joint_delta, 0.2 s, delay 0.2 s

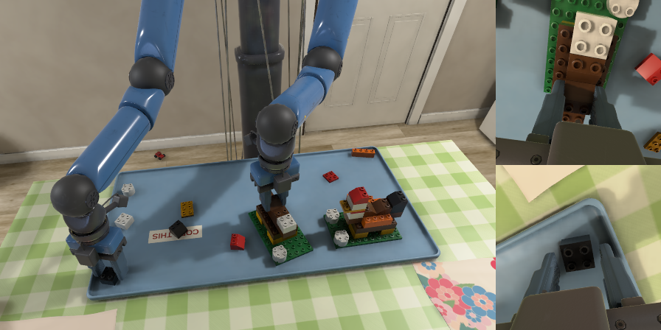R joints 21 34 52 0 -80 -6, 594 -422 28, 10 -3 -99, -27 -96 0, 46. L joints -31 26 77 1 -103 49, 497 -47 87, 0 0 -100, 30 -95 0, 30. Torso joints 829. Base. Camera 975 -134 674, -72 5 -69, 10 99 -4

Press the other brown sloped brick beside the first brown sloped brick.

R500498505500497500500 L501497507505492500470
